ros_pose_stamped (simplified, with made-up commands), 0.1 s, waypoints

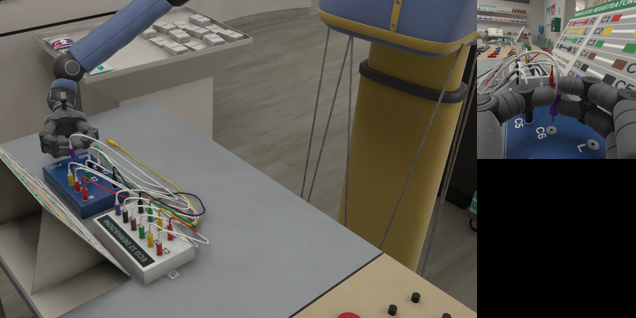R 771 -470 102, 47 88 -3, 88 -47 -1, 1, tips 0 -13 159, 15 10 160, -15 11 160. Base. Camera 1382 607 836, -64 -55 -54, -67 75 3
pose: {position: {x: 0.7711, y: -0.4704, z: 0.1025}, orientation: {x: -0.616, y: -0.367, z: -0.596, w: 0.363}}
gripper: {position: 0.0008}
thumb: {thumb_x: 0.0000, thumb_y: -0.0126, thumb_z: 0.1587}
index: {index_x: 0.0152, index_y: 0.0101, index_z: 0.1602}
middle: {middle_x: -0.0152, middle_y: 0.0114, middle_z: 0.1599}
base: {forward: 0.0000, left: 0.0000, turn_left: 0.000}

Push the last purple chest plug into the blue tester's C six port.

pose: {position: {x: 0.7726, y: -0.4690, z: 0.0885}, orientation: {x: -0.617, y: -0.369, z: -0.594, w: 0.362}}
gripper: {position: 0.0000}
thumb: {thumb_x: 0.0000, thumb_y: 0.0054, thumb_z: 0.1467}
index: {index_x: 0.0152, index_y: -0.0049, index_z: 0.1512}
middle: {middle_x: -0.0152, middle_y: -0.0027, middle_z: 0.1518}
base: {forward: 0.0004, left: 0.0005, turn_left: 0.000}
